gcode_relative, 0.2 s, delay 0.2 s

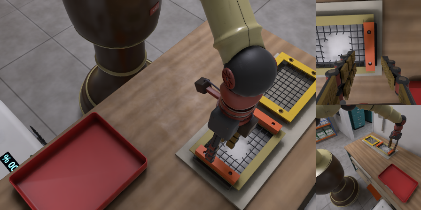R 672 -452 923, -1 0 -100, -19 -98 0, 50. Base. Camera 720 -803 1580, -29 47 -83, 85 53 0

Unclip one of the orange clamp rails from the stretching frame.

G91 G1 X-1.0 Y1.3 Z0.5
